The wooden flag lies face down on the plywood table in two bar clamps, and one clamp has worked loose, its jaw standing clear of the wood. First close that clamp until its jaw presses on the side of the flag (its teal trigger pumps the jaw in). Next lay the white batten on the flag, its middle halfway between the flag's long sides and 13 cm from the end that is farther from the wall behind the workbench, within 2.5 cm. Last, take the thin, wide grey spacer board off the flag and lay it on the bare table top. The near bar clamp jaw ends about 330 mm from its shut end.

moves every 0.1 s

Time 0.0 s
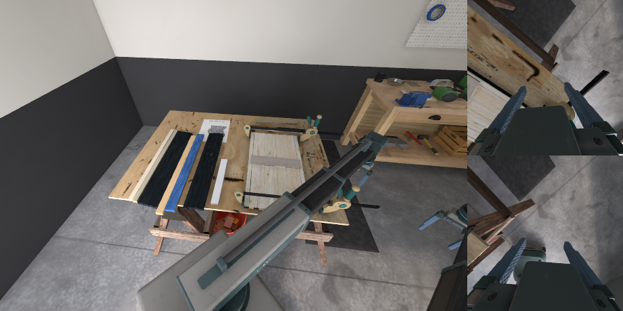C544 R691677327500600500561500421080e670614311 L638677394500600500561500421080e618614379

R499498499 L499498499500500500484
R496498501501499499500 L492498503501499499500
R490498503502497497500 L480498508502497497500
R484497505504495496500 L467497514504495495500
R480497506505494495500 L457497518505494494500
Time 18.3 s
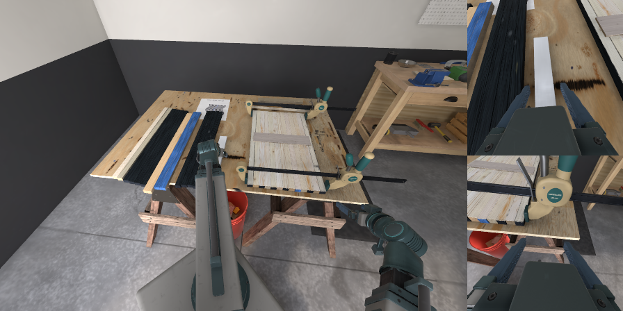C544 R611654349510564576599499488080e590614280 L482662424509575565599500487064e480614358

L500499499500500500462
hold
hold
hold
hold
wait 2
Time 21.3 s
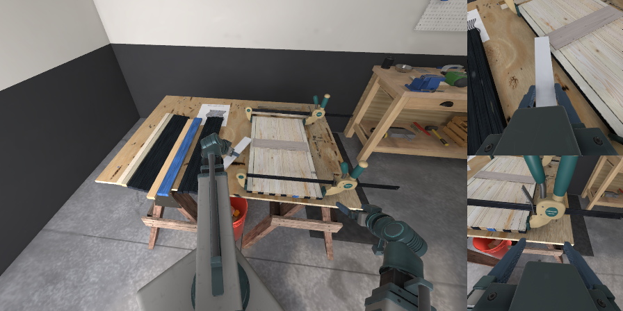C544 R611654349510564576599499488080e590614280 L503662426537575554582500443039e482614367

L528498500500519500500
L528498499500519500500
L528498498500518499500
L529498496500518499500
L530498494500519500500
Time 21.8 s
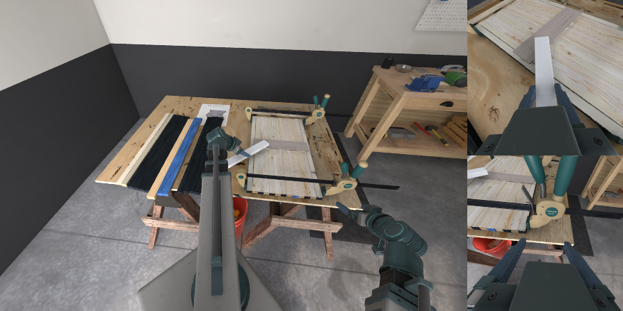C544 R611654349510564576599499488080e590614280 L518661426554575538558500418039e486614377

R500499499 L531499491500518500500
L532499489500518500500
L534498486500519500500
L535498482500519500500
L538498477500519500500
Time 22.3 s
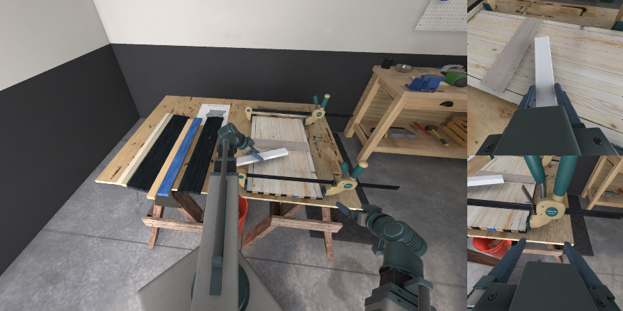C544 R611655349510564576599499488080e590614280 L534662421563575520530500404039e495614383

L540498473500518500500
L541498471500518500500
L540498471500518500500
L535498474500516500500
L526498479500512499500
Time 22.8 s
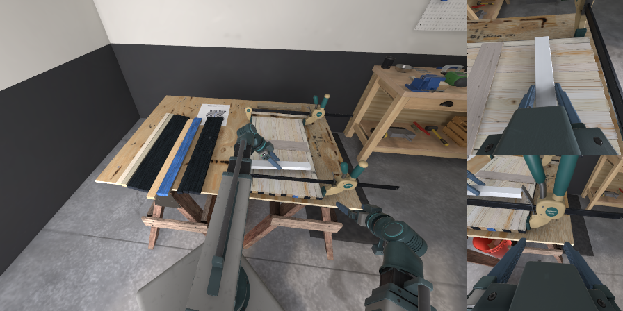C544 R611655349510564576599499488080e590614280 L557662406566575496494500400039e511614383

L514498488500507499500
hold
L500498499
hold
R499499499 L500499499
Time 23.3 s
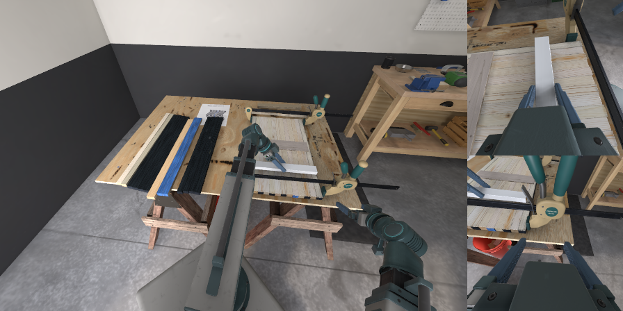C544 R611655349510564576599499488080e590614280 L561661403566575492488500401039e514614383

R499504499e500505500 L500504499e500505500
R500511499e500512500 L500511499e500512500
R500515499e501517500 L500515499e500517500
R500514499e500515500 L500514499e500515501
R500507499e500509500 L499507499e500509501
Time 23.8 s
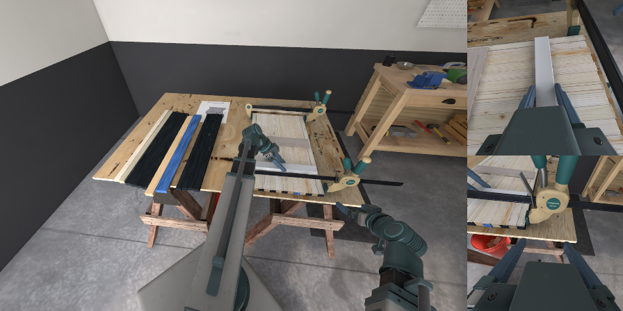C544 R611654349510564576599499488080e590614280 L561661403566575492488500401039e514614383

hold
L499499500500500501500
hold
hold
L500500499500500501525
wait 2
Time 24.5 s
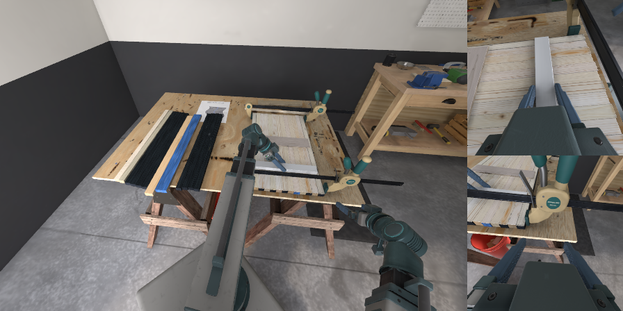C544 R611654349510564576599499488080e590614280 L561661403566575492487500401039e514614383

hold
hold
hold
hold
L501495499500500497500
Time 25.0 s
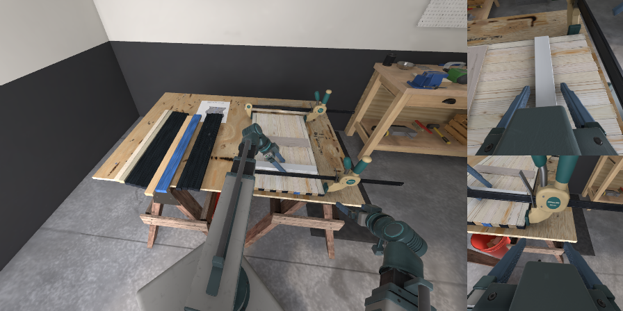C544 R611654349510564576599499488080e590614280 L561662403566575492487500401064e514614383

L502489499500500494500
L504484499499500491500
L505480502498500489516
L505483518499499491500
L504489537500499494500
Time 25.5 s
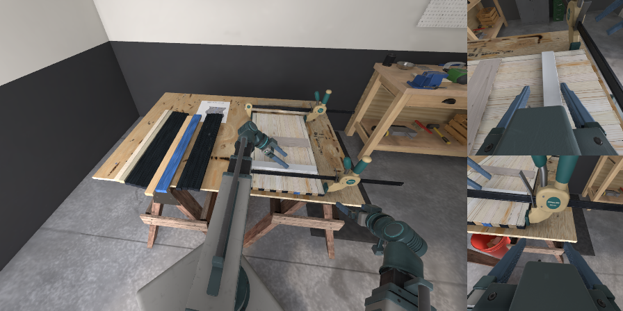C544 R611654349510564576599499488080e590614280 L563654408577563491488500401064e511614387

L504495547
L504497549
L503498549
L503498549
L503498549
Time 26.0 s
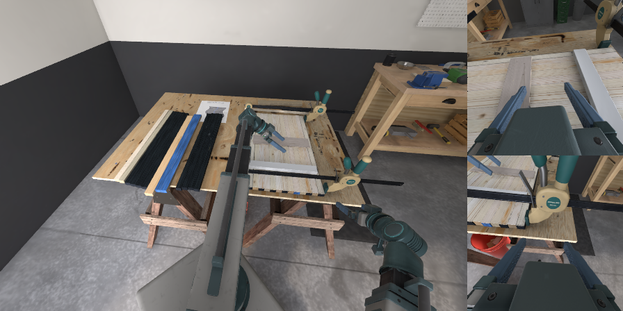C544 R611654349510564576599499488080e590614280 L565654433578562491488500401080e512614413

L503498548500499500500
L502498542
L502498533
L501498519
L500498506
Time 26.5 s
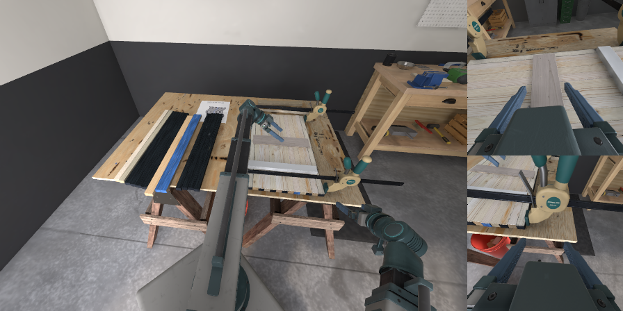C544 R611655348510564576599499488080e590614280 L566654453578562491489500401080e514614433

L500498499
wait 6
L499498499
hold
hold
hold
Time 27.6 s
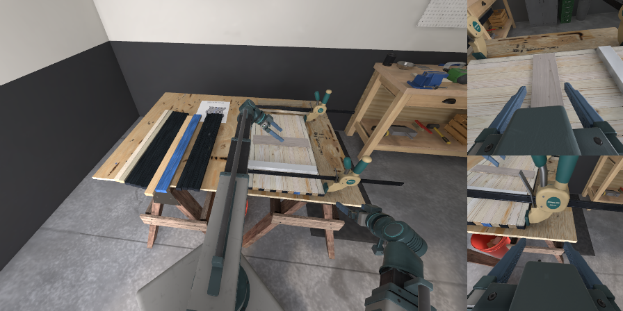C544 R611654349510564576599499488080e590614280 L566654453578562491489500401080e514614433

L503503499498501503500
L506508499495501507500
L508510500494501508500
L506510499495501508500
L503510499497501508500
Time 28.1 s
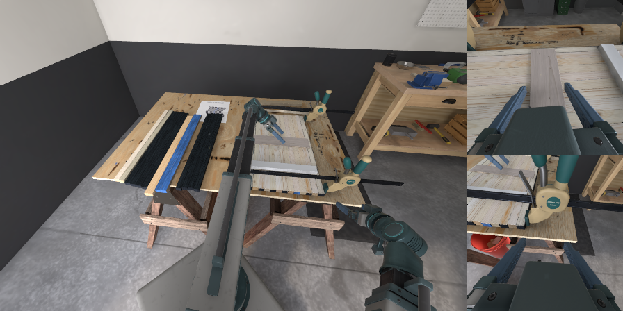C544 R611655349510564576599499488080e590614280 L569658453570569485488491401080e520614438

L501508498499501507500
L500504496500501504500
L499501495501500502500
L499500496504500501500
L500500498506500500500
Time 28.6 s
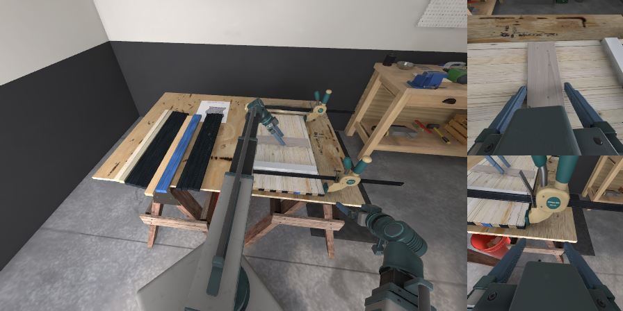C544 R611654349510564576599499488080e590614280 L569661452565574485488490401080e523614436

L500500499507500500500
L500500499507500501500
hold
hold
hold
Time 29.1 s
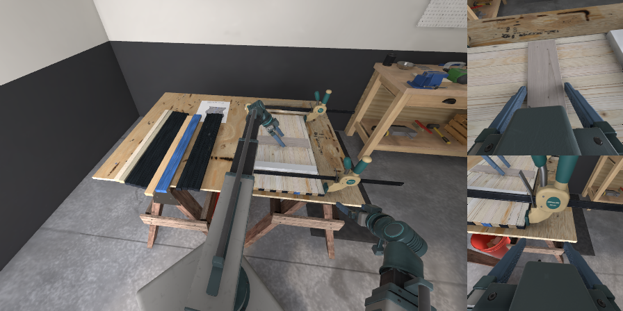C544 R611654349510564576599499488080e590614280 L569662452565576492488500401080e523614433

L499498499500500500484
hold
hold
hold
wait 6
R499493499e500495500 L500493499e500495499
